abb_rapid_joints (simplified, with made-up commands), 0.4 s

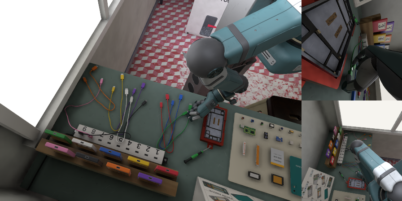R joints 89 100 130 -102 -45, 50 -242 802, -42 -37 -83, 58 -81 7, 22, tips 17 21 107, 17 72 108, 6 43 74. Torso joints 842. Base. Camera 290 -595 1599, -39 22 -89, 36 93 7
MoveAbsJ [89.3,99.8,130.4,-102.0,-45.2], v10, fine, tool0;
g_MoveTo 21.8;
Set_thumb [16.8,21.1,107.3];
Set_index [16.9,72.4,107.6];
Set_middle [6.2,43.4,74.2];
Set_torso [841.9];
Set_base [0.0,0.0,0.0];

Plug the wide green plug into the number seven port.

MoveAbsJ [90.0,97.4,133.9,-102.6,-40.3], v50, fine, tool0;
g_MoveTo 14.2;
Set_thumb [17.0,26.1,106.0];
Set_index [16.9,67.4,107.6];
Set_middle [6.2,43.4,73.9];
Set_base [0.1,0.0,0.0];
